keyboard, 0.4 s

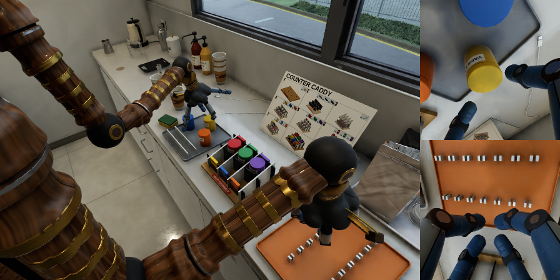R 232 585 333, 20 97 15, -96 16 23, 25, tips 0 -23 179, 22 0 178, 0 22 178, -23 0 178. L -72 674 990, 28 94 18, -54 0 84, 63, tips 0 41 179, 144 0 160, 0 -42 179, -146 0 158. Base. Camera 1641, -6 65 76, 100 9 0

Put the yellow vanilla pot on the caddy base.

R> x1 L> f6 z4 thumb 0 1 0 middle 0 -2 0
